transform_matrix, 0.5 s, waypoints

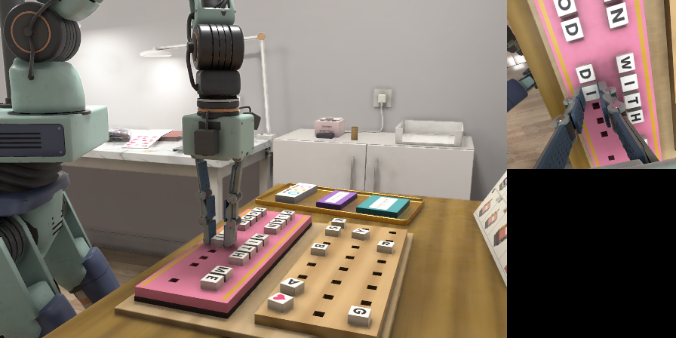R 360 -226 54, 0 1 -100, 92 -40 0, 22. Base. Camera 385 -993 307, 4 98 -20, 100 -4 0
matrix: 0.399 0.917 -0.001 0.360 0.917 -0.399 0.006 -0.226 0.006 -0.003 -1.000 0.054; gripper: 0.022
base: 0.000 0.000 0.000

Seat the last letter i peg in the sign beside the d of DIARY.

matrix: 0.399 0.917 -0.001 0.361 0.917 -0.399 0.006 -0.227 0.005 -0.004 -1.000 0.034; gripper: 0.014
